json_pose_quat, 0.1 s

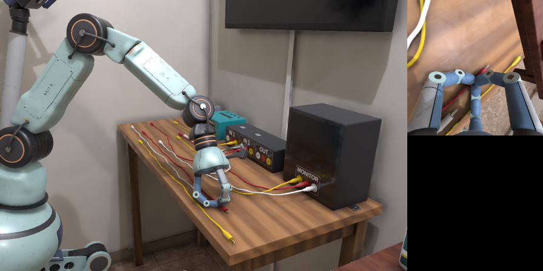R 414 -402 5, -1 -55 -83, -87 -41 28, 2, tips 0 -10 132, 6 3 129, -8 6 132. Base. Camera 45 -1046 436, 42 85 -31, 90 -44 1
{"arm": {"position": [0.414, -0.402, 0.005], "rotation": [0.251, 0.828, -0.482, 0.139], "gripper": 0.002, "thumb": [0.000, -0.010, 0.132], "index": [0.006, 0.003, 0.129], "middle": [-0.008, 0.006, 0.132]}, "base": [0.000, 0.000, 0.000]}

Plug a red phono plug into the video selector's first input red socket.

{"arm": {"position": [0.416, -0.402, 0.024], "rotation": [0.256, 0.840, -0.454, 0.148], "gripper": 0.000, "thumb": [0.000, -0.004, 0.129], "index": [0.002, 0.000, 0.127], "middle": [0.000, 0.000, 0.126]}}
